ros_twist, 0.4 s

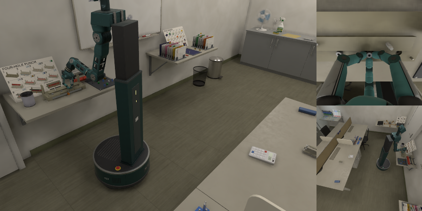R 492 -13 49, 0 0 -100, -77 -63 0, 10, tips 0 -16 153, 14 8 152, -6 4 149. Base. Camera -908 1329 950, 32 -79 -52, -92 -39 2

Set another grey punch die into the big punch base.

twist: {linear: {x: 0.000, y: 0.000, z: -0.006}, angular: {x: 0.00, y: 0.00, z: 0.00}}
gripper: {position: 0.000}
thumb: {thumb_x: 0.000, thumb_y: -0.007, thumb_z: 0.003}
index: {index_x: 0.011, index_y: 0.006, index_z: 0.005}
middle: {middle_x: 0.000, middle_y: 0.000, middle_z: 0.000}
cmd_vel: {linear: {x: 0.000, y: 0.000}, angular: {z: 0.000}}
